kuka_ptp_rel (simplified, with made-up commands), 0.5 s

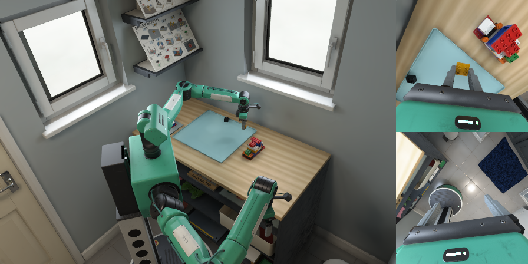R joints 132 71 -114 120 -71 98 -132, 447 -366 272, 0 0 -100, 0 -100 0, 110. L joints 105 59 -111 85 98 -82 1, 633 449 125, 0 0 -100, -39 -92 0, 31. Torso joints 613. Base. Camera 123 -1094 1374, 11 78 -62, 98 -20 -8

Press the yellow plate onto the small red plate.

R: PTP_REL {A1 0.13, A2 -0.03, A3 0.09, A4 -0.01, A5 0.13, A6 0.14, A7 0.05}
L: PTP_REL {A1 -1.55, A2 -9.49, A3 1.17, A4 -1.45, A5 1.37, A6 1.18, A7 -11.51}
L: GRIP(17.8)
SET_torso({t1 -1.2})
